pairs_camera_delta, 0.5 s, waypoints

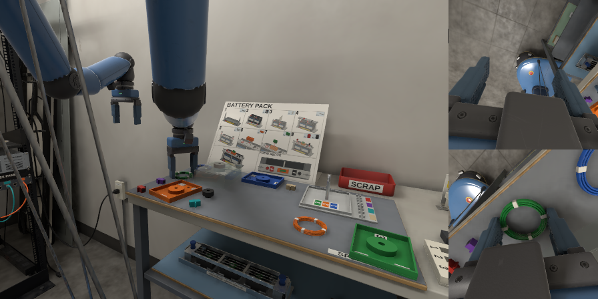R -140 79 790, -3 98 20, 85 -8 53, 66. L -393 -116 937, -3 98 20, 94 9 -32, 94. Base. Camera 261, 3 -98 -20

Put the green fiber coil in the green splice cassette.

R: position x=+33 y=-53 z=-39 rotation rx=-0.4 ry=-0.5 rz=-0.2 grip=-2 | L: position x=+0 y=+0 z=+0
